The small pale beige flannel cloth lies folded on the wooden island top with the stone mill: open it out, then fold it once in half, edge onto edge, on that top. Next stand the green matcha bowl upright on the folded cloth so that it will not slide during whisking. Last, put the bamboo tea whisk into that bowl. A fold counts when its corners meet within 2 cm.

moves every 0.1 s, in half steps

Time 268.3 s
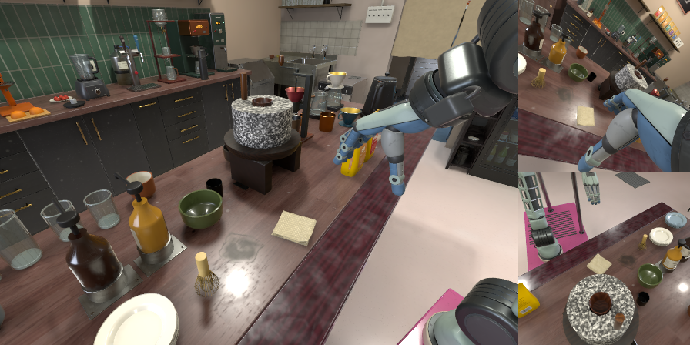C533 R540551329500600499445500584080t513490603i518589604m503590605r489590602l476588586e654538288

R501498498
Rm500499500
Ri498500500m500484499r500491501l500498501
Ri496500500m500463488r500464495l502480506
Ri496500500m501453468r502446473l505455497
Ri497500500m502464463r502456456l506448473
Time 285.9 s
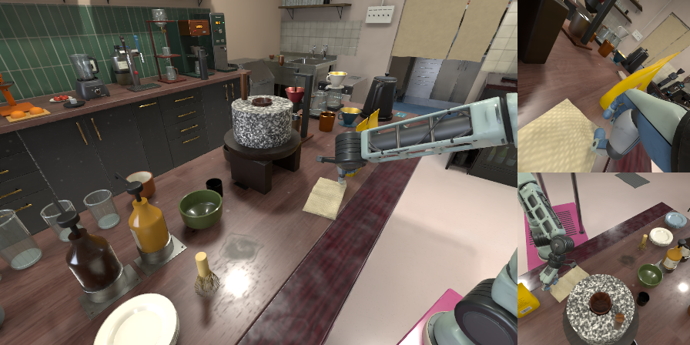C533 R569617421506599512539486591010t514523590i514556592m506536562r492534555l482533550e632532328

R492492498499464502500
R490494497499464502500
R489496498498464499500
R489498498498466499500
R489498498499466502500
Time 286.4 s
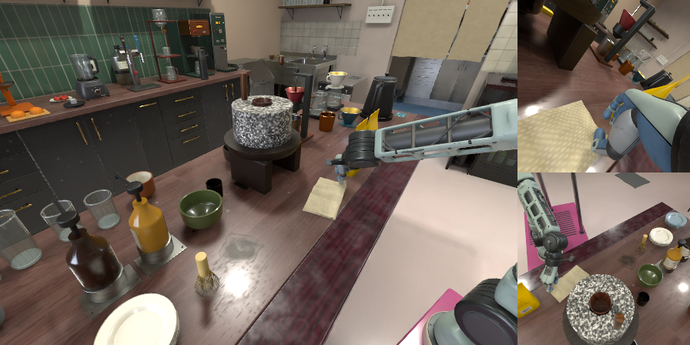C533 R566616421501599512503488599010t514523590i515555592m506536563r492534555l482533550e636532322

R488498500499464502500
R490498501500464500500
R490500501500466500500
R487502502497466501500
R487502502497464501500
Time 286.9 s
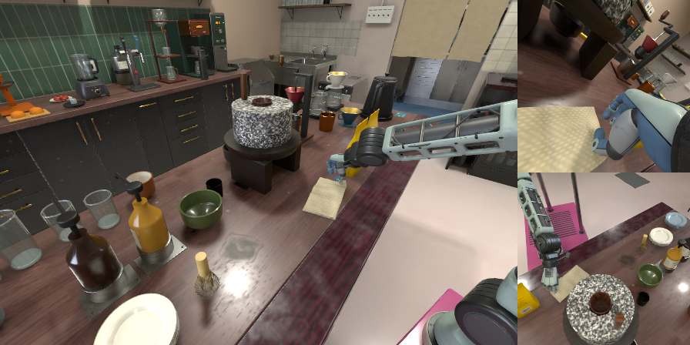C533 R562617422496599511470489595010t514523590i515555592m506536563r492534555l482533550e638532320

R489504503498464499500
R488504505498464499500
R488504505498464499500
R488506505498464499500
R488506505498464499500
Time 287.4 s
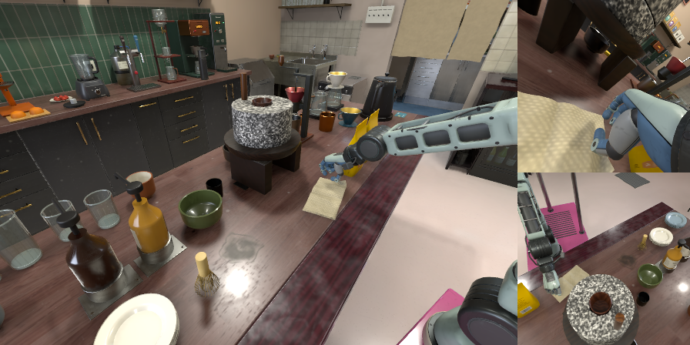C533 R559618424494600508440490580010t514523590i515555592m506536563r492534555l482533550e638531325

R487506506500464500500
R488504505500464500500
R488504505498464499500
R488504505497466501500
R490504506499470502500
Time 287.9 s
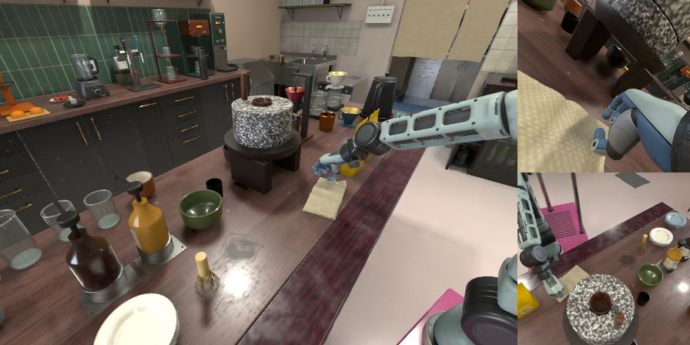C533 R555620426493600505418491557010t514523590i515555592m506536563r492534555l482533550e635532331

R492502505500476500500
R495500501500484500500
R498498499502492501500
hold
hold
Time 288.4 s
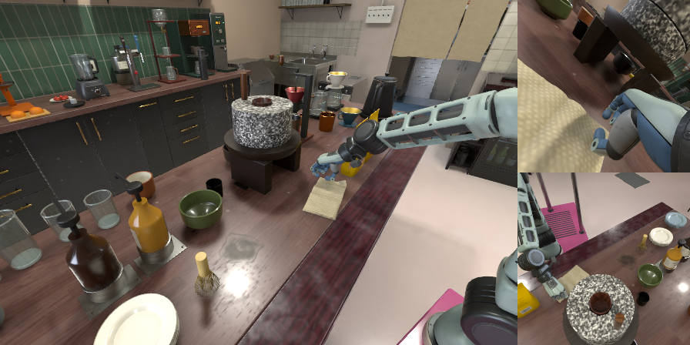C533 R554621427492600504413491548010t514523590i515555592m506536563r492534555l482533550e632532333

hold
hold
R501508503
R500516507498498499500
R499518509
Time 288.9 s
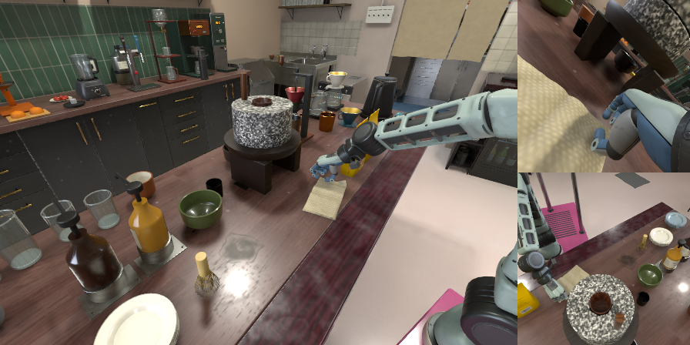C533 R554623428492600503412492548010t514523590i515555592m506536563r492534555l482533550e631532335

R500514507
R501508503
hold
hold
hold
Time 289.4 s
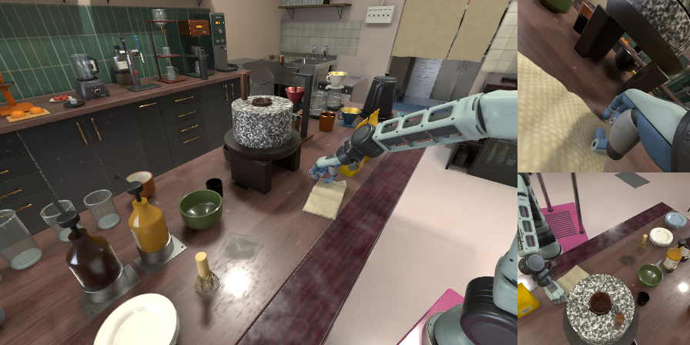C533 R554625429492600504412492548010t514523590i515555592m506536563r492534555l482533550e629533337

hold
hold
R501500498
R501502498
R501502498
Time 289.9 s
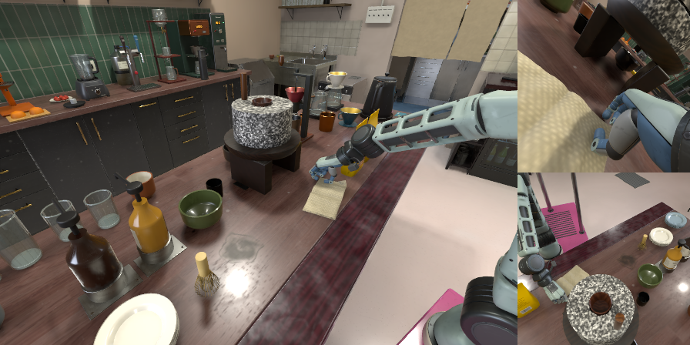C533 R554626429492600504412492548010t514523590i515555592m506536563r492534555l482533550e629533337

R499502497
hold
R501502498
R501502498
R501502498
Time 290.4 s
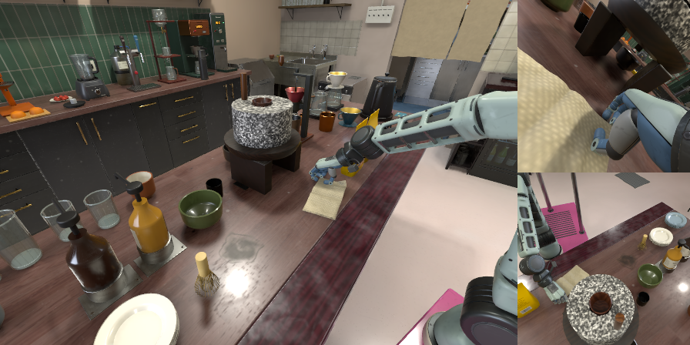C533 R554627429492600504412492548010t514523590i515555592m506536563r492534555l482533550e629533337

R501502498
R501498498
Rt500500501
hold
hold
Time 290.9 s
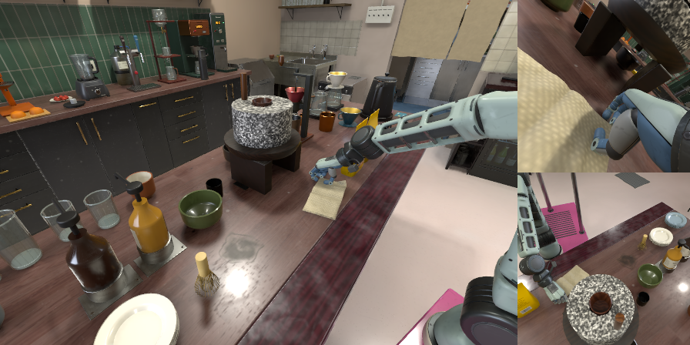C533 R555627429493600504412492548009t514524590i515555592m506536563r492534555l482533550e629533337

hold
hold
R502498497t500502501i500498500
R506498494t500504500i500495500
R508498495t500504500
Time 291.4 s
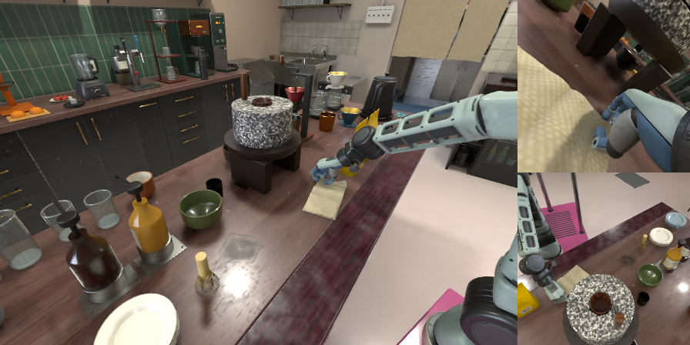C533 R555627428492600504412492548005t514527590i515552592m506536563r492534555l482533550e629533337

R508500495i500495500
R505500496i501495500
R505498496t500501500i501495500
Rt500496500i501495500
Ri500495500
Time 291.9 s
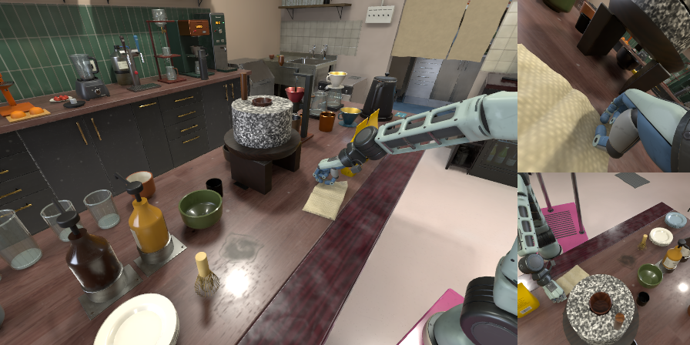C533 R556627428492600504412492548001t514527590i516546592m506536563r492534555l482533550e630532336

Ri500495499
Ri500495499
Ri501496499
Rt500501500i500499499
Rt501505499i501497498m500500498r500500499l500500499
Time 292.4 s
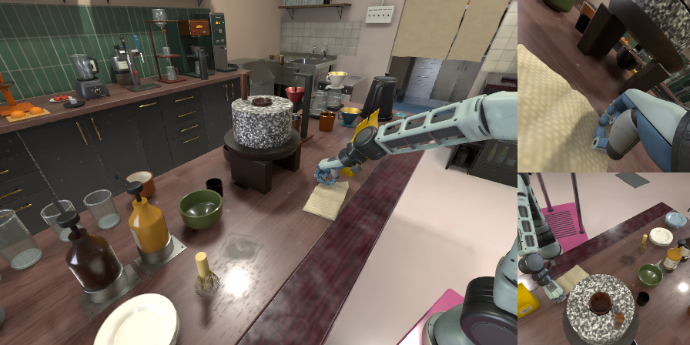C533 R556627428493600504412492548000t514526590i516540591m506536563r492534555l482533550e630532336

Rt501508498i501495497m500500497r500500497l500500498
Rt501508498i501495497l501500498
Rt500507498i501495497m500500497l501500498
R501494498t500507498i501494497m500500497r500500498l501500498
R507482492r500500498
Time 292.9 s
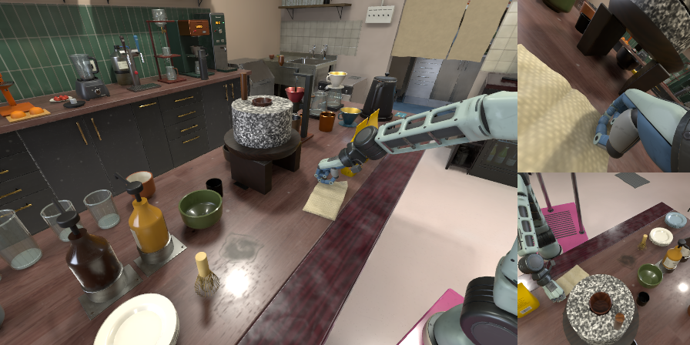C533 R556626427493600503412492548000t515530590i517539590m506536558r492534552l483533547e630532336

R514468485m500500497r500500498l500500498
R515464483t501507497i502494495r500500498l500500498
R511468486i501494495m500500497r500500498
R506480490i501497497r500500498l500500498
Rm500501498r500501498
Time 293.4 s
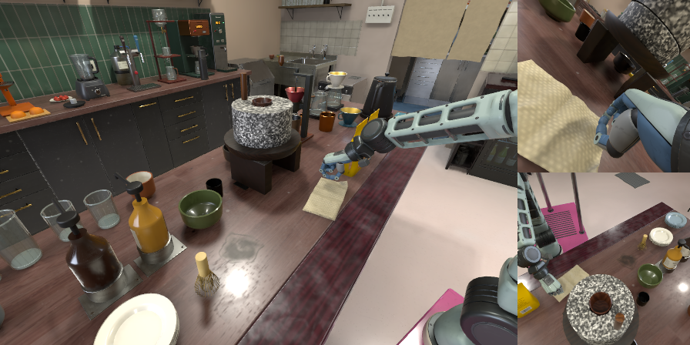C533 R559619424492600504412492548000t515531590i517539591m506536554r492534549l482533544e636532331

Rl500501499
hold
R495502504t501504498i501499498m500500501
R489508510501500498500t500498499i499508500m500500503r500500503l500500501
R485514514499500497500t500492502i498515501m499499508r500499503l500499505
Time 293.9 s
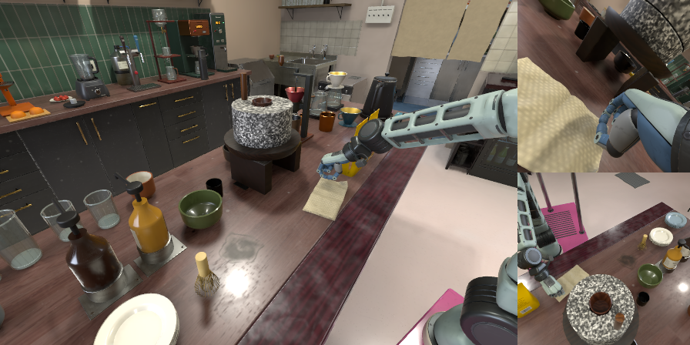C533 R557621426493600504412492548000t515531589i517544590m506537555r492535549l482534544e634532332

R482518515499500497500t500490501i498515501r500499507l500499504
R487518511i498510501m500500505
R495518504t500497500i499503501m500500502l500500501
R500512500l500500501
Rm500500501l500500502
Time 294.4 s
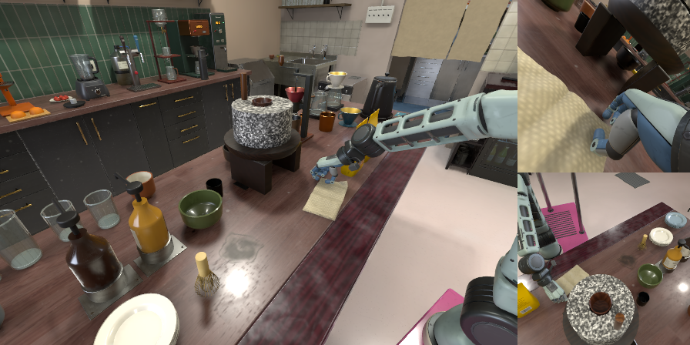C533 R555626428494600503412493548011t515523591i514556592m505536562r492534555l482533549e630533336

hold
hold
Ri500500499
R501500498
R499502497
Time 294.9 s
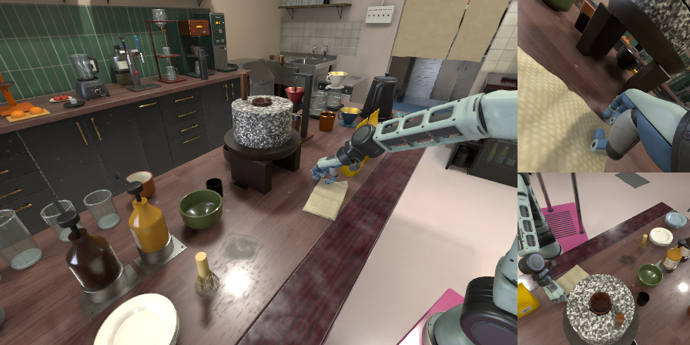C533 R555626428494600503412493548011t515523591i514556591m505536562r492534555l482533550e630533336

R499502497
R501502498
hold
R501502498
hold
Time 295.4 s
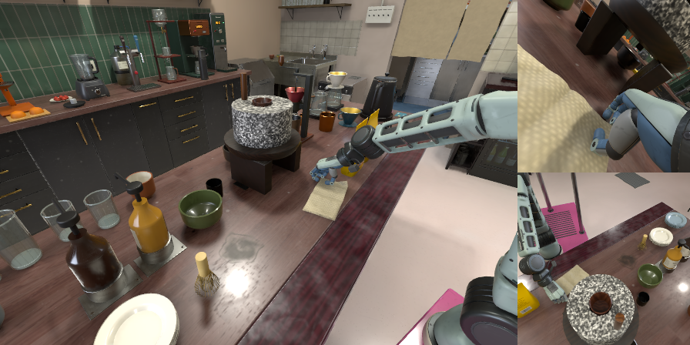C533 R555627428494600503412493548010t515523590i514556591m505536562r492534555l482533550e629533337

R501502498
R501498498
hold
hold
hold
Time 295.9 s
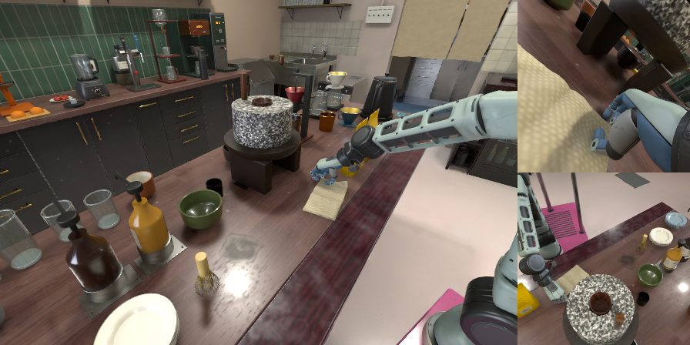C533 R555627428494600503412493548010t515523590i514556591m505536562r492534555l482533550e629533337

hold
hold
R502498497t500505500i501495500
R503498495
R505500496
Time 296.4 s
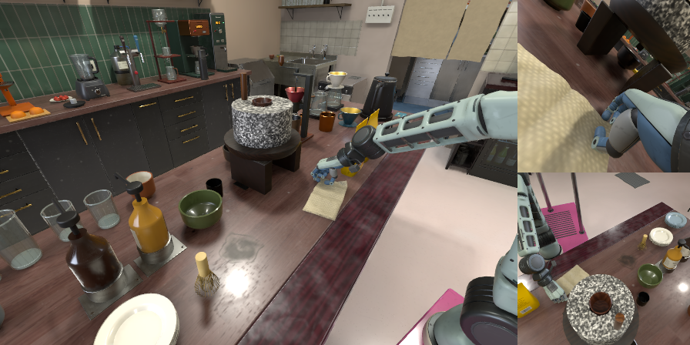C533 R556627428494600503412493548005t515527590i515552591m505536562r492534555l482533550e630533336

Ri500498500
R504498498
Rt500499500
Ri500497499m500500499
Rt500503499i501494498m500500497r500500498l501500498
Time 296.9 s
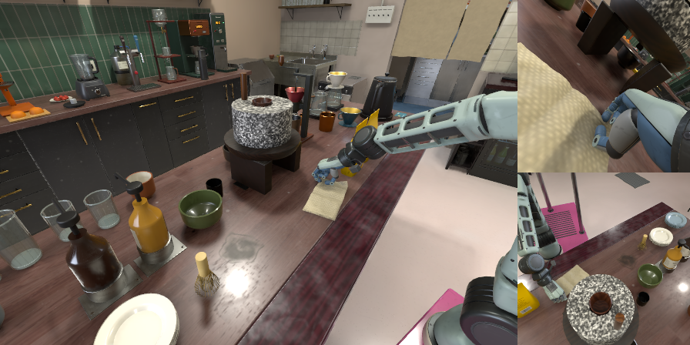C533 R556627428494600503412493548003t515528590i515550591m505536562r492534555l482533550e630533336

Rt500504498i501493497
Rt501505498m500500497r500500497
Rt500503499i500497499m500500497l500500498
Rt500501500i500500501r500500498
Rt500500501m500500497r500500498l500500498
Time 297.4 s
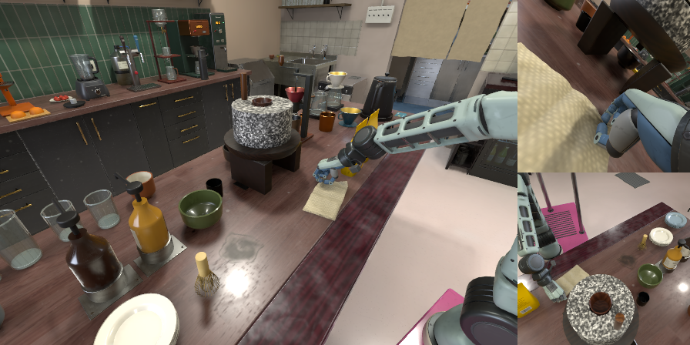C533 R556627428494600503412493548000t515531589i516545590m505536557r492534552l482533547e630533336

Rt500502500i500498500m500501498
R502498497t501505498i501495498r500501498l500501498
Rm500501498
R504500498t501505498i501495498r500500498l500501498
R504500498m500500498r499501498
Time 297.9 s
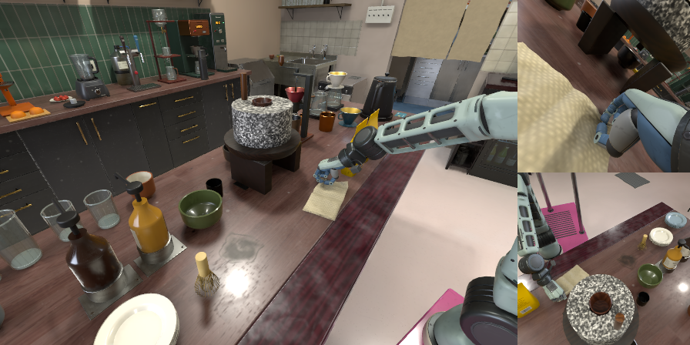C533 R557627427494600503412493548000t515532589i516544590m505538554r492534549l482534544e630532336

hold
Rt500506498m500500499l500501499
Rr500501499
Ri501495498
Rr500501499
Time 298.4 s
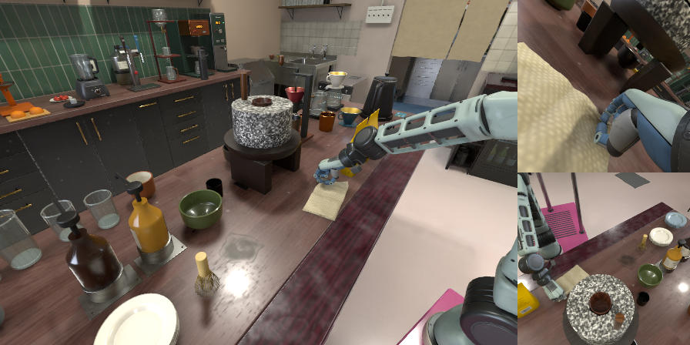C533 R557627427494600503412493548000t515532590i517544591m505538553r492536547l482535543e630532336

hold
Ri500494497
hold
R503494495
R509480489
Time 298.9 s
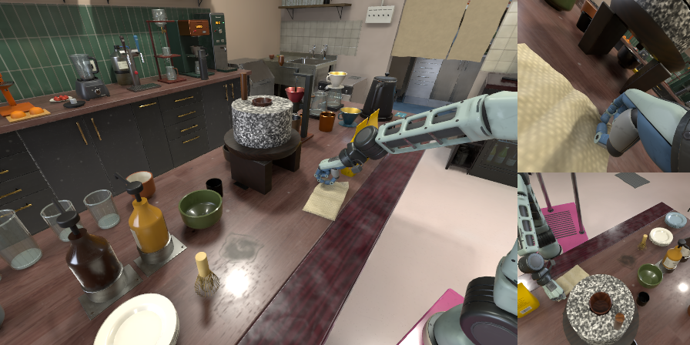C533 R557626427494600503412493548000t515532590i516544591m505538553r491536547l482535543e631532335

R513470487t501506497
R514468485
R512474488
R507484492
hold
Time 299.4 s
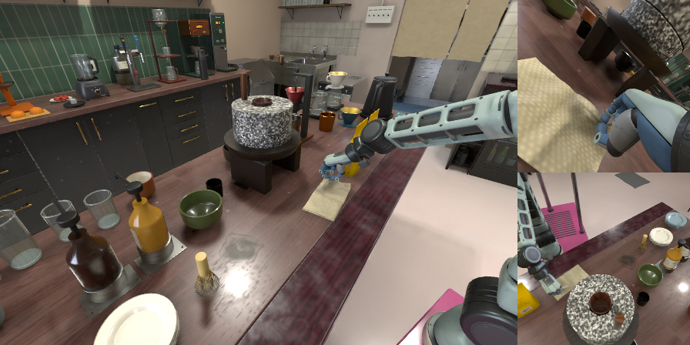C533 R560620424494600503412493548000t515532590i516544591m505538553r491536547l482535543e636532331

hold
R505484491499502497500
R514468485498506496500
R522460478496508495500
R528462472497508494500
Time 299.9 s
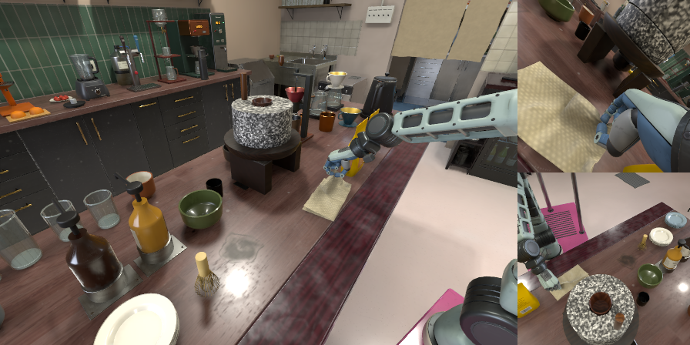C533 R563614421497600501414497551000t515532590i516544591m505538553r491536547l482535543e640532327

R534466469
R537474469
R533480471
R527484479
R514490488
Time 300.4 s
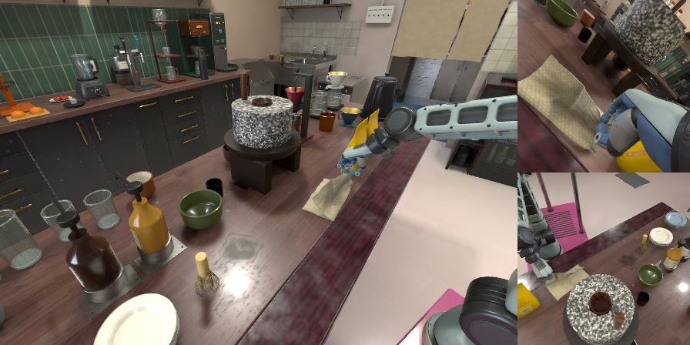C533 R572608414498600501415498552000t515532590i516544591m505538553r491536547l482535543e649532317

R505496496
hold
hold
hold
hold
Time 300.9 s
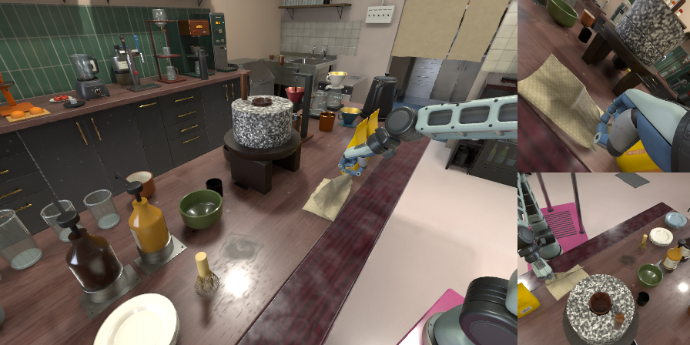C533 R572608414498600501415498552000t515532590i516544591m505538553r491536547l482535543e649532317

hold
hold
R510502487
R522506474
R534510466
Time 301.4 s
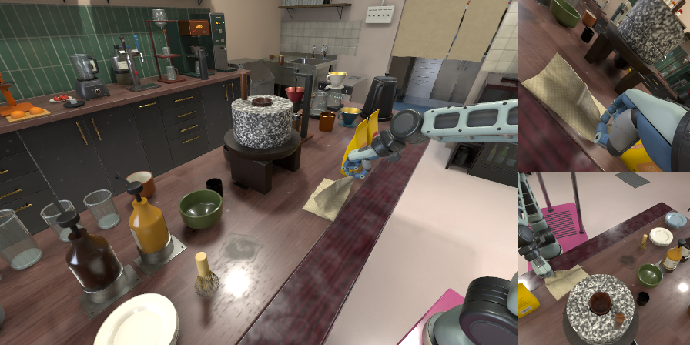C533 R575609410498600501415498552000t515532590i516544591m505538553r491536547l482535543e652533314

R539512465
R545516466
R549518473
R547522479501502503500
R544528484
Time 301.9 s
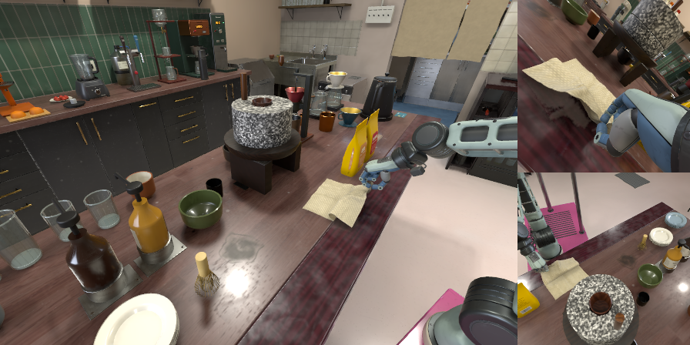C533 R587615403497600502415496553000t515532590i516544591m505538553r491536547l482535543e661535305

R536526491500500500500
R524518495
R513508498
R504502498
hold
hold
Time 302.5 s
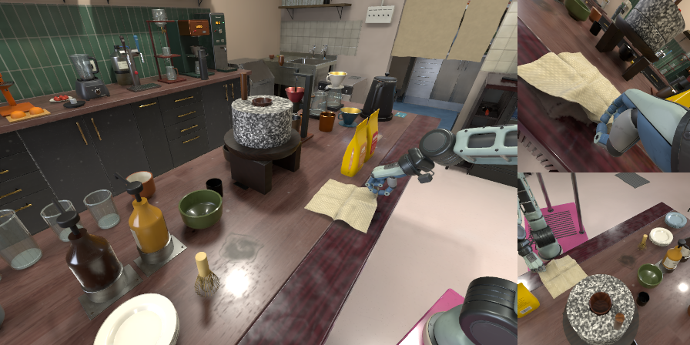C533 R592619402497600501415497553000t515532590i516544591m505538553r491536547l482535543e663536304

R510510494500506500500
R519522491500512500500
R521526489501512498500
R519524488501510498500
R511512493500506500500
